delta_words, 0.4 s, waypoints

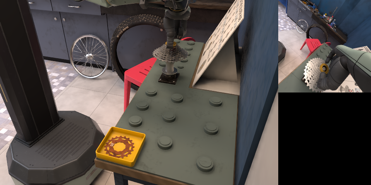R 106 385 853, 1 100 0, 19 0 98, 23, tips 23 27 129, 22 85 131, 8 53 89, -13 48 80. Camera 530, -1 57 82, 100 3 0

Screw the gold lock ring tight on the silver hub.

R tipaway 0 close 19t500511496i502487495m500500497r500500497
